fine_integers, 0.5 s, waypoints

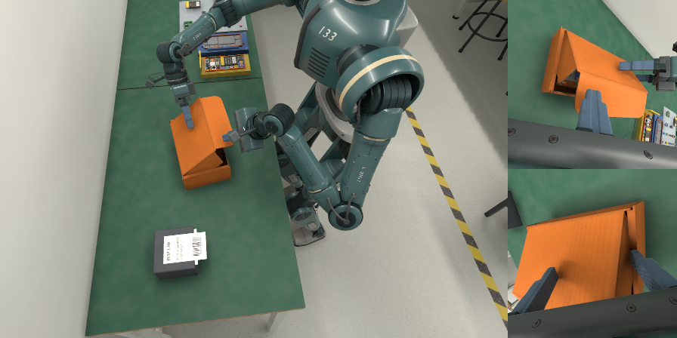R 480 -75 117, -3 51 -86, 5 -86 -51, 104. L 380 90 195, 55 -43 -72, -3 -86 50, 0. Base. Camera 454 647 952, -14 -50 -86, -97 26 0
47974,-7453,11685,-25999,-745,212,10353,37980,8983,19490,25125,1656,7592,0,0,0,0

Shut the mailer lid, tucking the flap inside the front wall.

47852,-7520,11390,-25993,-804,100,10359,36369,733,18187,26768,1640,4469,0,17,-3,4
